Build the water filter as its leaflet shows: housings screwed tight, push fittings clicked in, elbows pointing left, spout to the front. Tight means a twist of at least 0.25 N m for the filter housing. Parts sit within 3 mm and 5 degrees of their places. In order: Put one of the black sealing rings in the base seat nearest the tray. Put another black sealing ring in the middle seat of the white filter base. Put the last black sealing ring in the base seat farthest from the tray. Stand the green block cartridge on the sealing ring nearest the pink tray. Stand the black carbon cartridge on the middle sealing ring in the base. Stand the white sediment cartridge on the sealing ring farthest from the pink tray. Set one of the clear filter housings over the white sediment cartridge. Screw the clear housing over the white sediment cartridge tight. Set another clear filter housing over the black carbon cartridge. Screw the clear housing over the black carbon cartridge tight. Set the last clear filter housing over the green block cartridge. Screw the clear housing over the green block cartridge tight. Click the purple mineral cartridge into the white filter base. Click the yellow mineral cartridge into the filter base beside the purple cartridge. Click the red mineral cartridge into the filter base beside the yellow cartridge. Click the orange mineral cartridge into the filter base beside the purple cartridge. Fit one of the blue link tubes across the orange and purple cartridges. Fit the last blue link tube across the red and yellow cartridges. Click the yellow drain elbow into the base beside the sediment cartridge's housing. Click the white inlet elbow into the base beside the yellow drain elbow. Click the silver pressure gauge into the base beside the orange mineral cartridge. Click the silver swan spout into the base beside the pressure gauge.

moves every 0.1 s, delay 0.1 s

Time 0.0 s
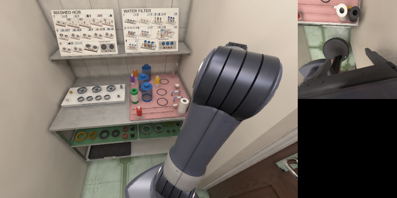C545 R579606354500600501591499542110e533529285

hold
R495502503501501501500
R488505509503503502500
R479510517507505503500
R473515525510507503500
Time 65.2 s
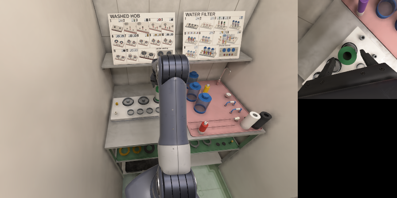C545 R522641421510596525592500462080e520550329

R515474488501503500500
R530477484502506499500
R543481482502508499500
R550487480503509499500
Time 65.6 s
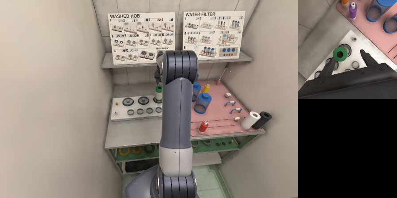C545 R532632415513596526590500456080e522545323

R551492481503510498500
R551496481502511498500
R552499481502510498500
R553501481503510497500
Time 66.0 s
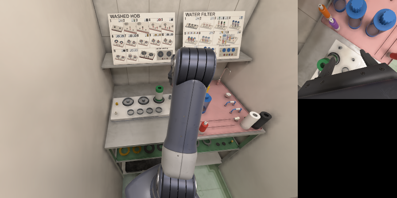C545 R557629406519594528581501441080e531540314

R553501481503510497500
R553502481503510498500
R553502481502510498500
R553501482502510497500
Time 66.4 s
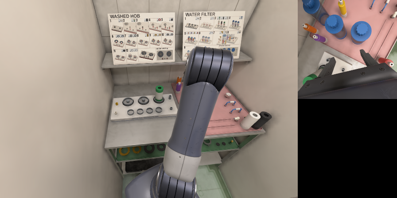C545 R577630399526592529572501431080e536539311

R551502482502510497500
R551502481502510497500
R552502481502511497500
R552503481502511497500
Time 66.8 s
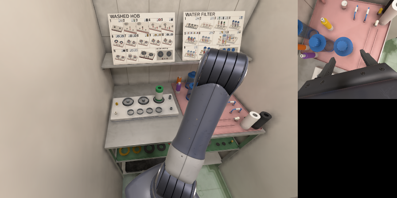C545 R603631390535590526559501419080e546540309

R552503481502510497500
R552503481502510496500
R551504482502510496500
R552504481501510497500
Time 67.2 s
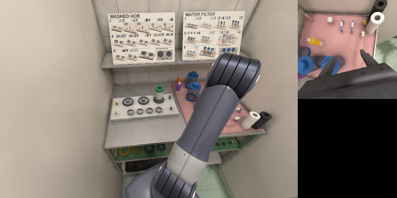C545 R623633383542588523548501412080e552542309

R552504481501510497500
R552505481501510496500
R551505481501510496500
R551506481501510496500
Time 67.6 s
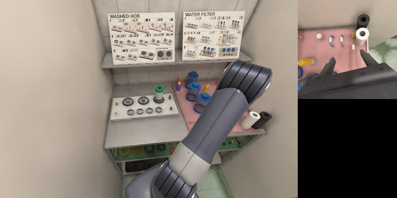C545 R646635374549586518534500406080e563548310

R550506482501509496500
R550508483501509496500
R548510484501509497500
R541512487501507497500
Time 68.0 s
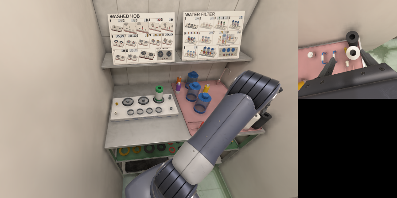C545 R671640365555583511518500402080e577559311

R533513491501505498500
R522512496500503498500
R512510498
R504504500
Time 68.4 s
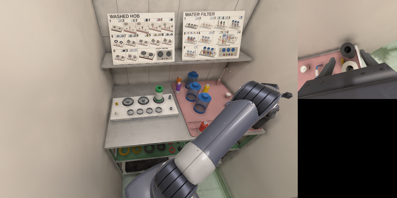C545 R682645363557582508513500401080e583566312

hold
R499499500
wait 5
R498498500
hold
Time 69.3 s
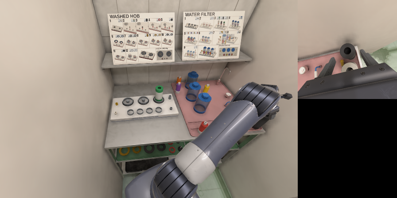C545 R683646363558581508513500401080e584568313

R498499500
hold
hold
R504506500
R510515500
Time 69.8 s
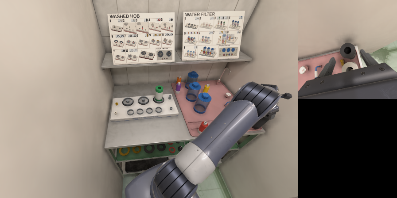C545 R682645363558581508514500401080e584568313

R514521500
R515521501
R512516501
R507510500
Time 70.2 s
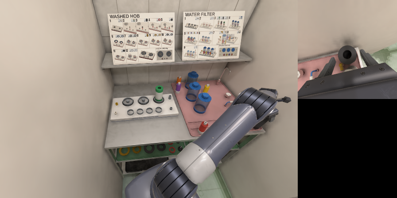C545 R689655364557581508513500401080e590578315

R503504500
hold
hold
hold
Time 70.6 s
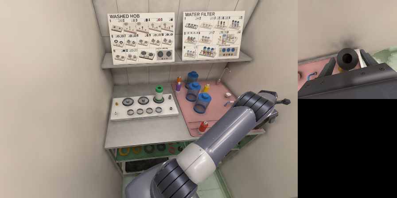C545 R690657364558581508513500401080e591580315

R499499500500500500467
hold
hold
hold
hold
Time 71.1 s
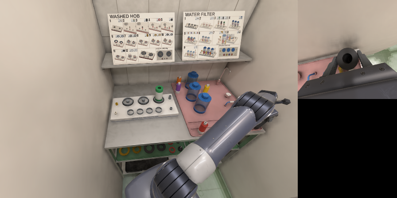C545 R690657364558581508513500401058e591580315

hold
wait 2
R499491499
R499482497
R500476489501499499500
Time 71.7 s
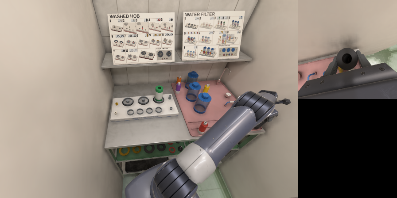C545 R690654364558581508514500401057e590578314

R500475478501498499500
R497474466500496498500
R491475458500493498500
R478478460500492498500
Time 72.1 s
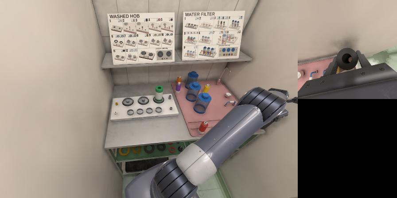C545 R690646355559580510517501401057e588568308

R466482469500492499500
R455486483500492500500
R448489495500492501500
R444491505499492502500
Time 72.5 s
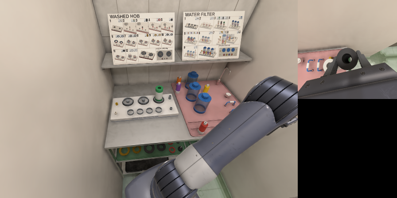C545 R674637341558579519531501405057e573547296

R443492511499493502500
R445493515499493502500
R446492518500493501500
R447492521500493501500
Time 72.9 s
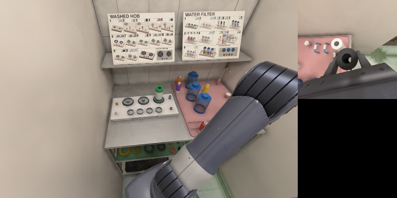C545 R653635345555580524540500408057e562540294

R448492523500493500500
R448492525500492500500
R448492525500492500500
R449493526500493500500
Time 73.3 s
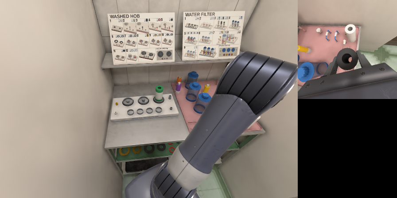C545 R630631355552580530550500413057e549534292

R450494526500493500500
R449494526500492500500
R448495525500492501500
R447496524500493501500
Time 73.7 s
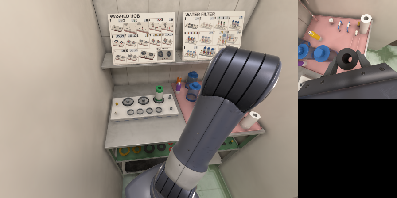C545 R608629366548580535559500419057e539531291

R448497523500493501500
R448497522500493501500
R446498521500493501500
R446499519499493501500
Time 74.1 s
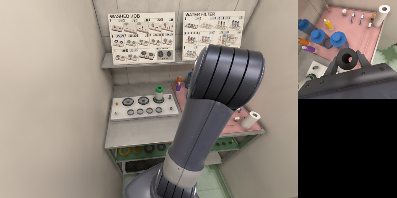C545 R585627376543581540567500426057e532530291

R446499519499493501500
R446500519499493501500
R446500518499493502500
R446500518499493502500
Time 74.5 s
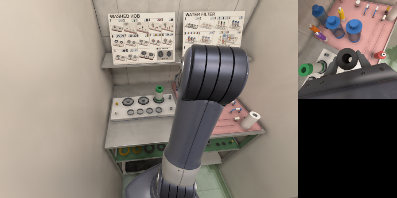C545 R561627384538582542574500433057e527530292

R446500518499493501500
R445501519499492501500
R447501520500493501500
R448502521500493501500
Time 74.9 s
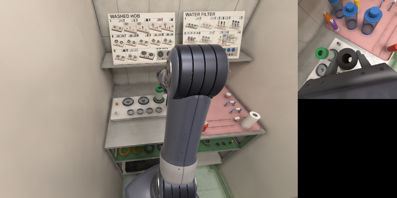C545 R535628393531584545582500443057e520532298

R449503523500493500500
R451504526501493500500
R452505529501493500500
R454507531501493500500
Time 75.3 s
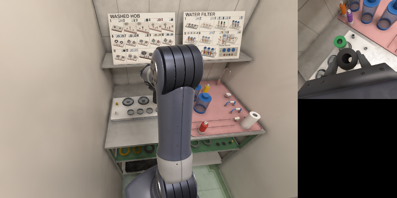C545 R515629403527583548587500450057e515535305

R457510532502493500500
R465513528502494500500
R474514522502495500500
R485513514502497500500
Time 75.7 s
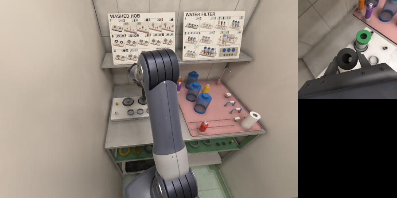C545 R495635417522582552592501460057e505545319

R493511507
R498506502
hold
hold
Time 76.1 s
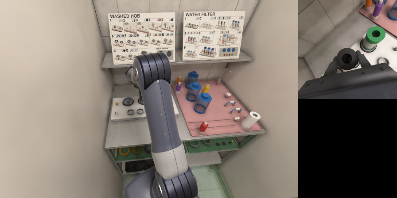C545 R492639421522582554592501461057e504547322

hold
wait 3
R502499498
R503499498
hold
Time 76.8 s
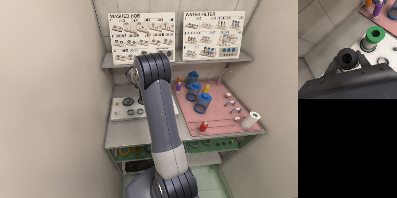C545 R492639420522582554592501461057e504547322

hold
hold
R500504499
R499510498500499499500
R500513498
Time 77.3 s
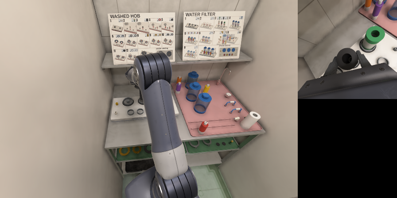C545 R492641420522582554592501461057e503547322

R500513499
R501512499
R501509499
R501505499
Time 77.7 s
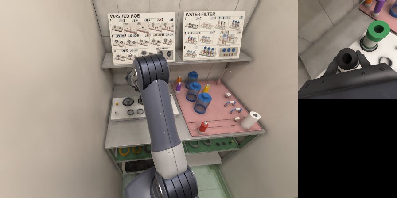C545 R492646420522581554593500462057e503549324

hold
hold
R501500499500500500519
hold
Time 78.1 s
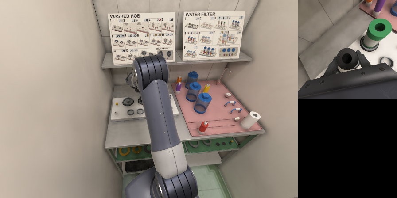C545 R492648420522581554593500462057e502550325

hold
hold
hold
hold
R499492495500500500504
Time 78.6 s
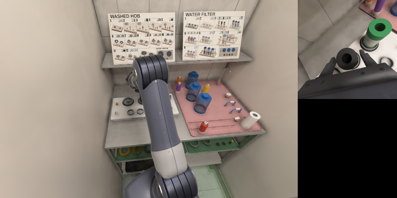C545 R492648420522581554593500462076e502550325

R497486491
R496483489
R496482488
R499480486
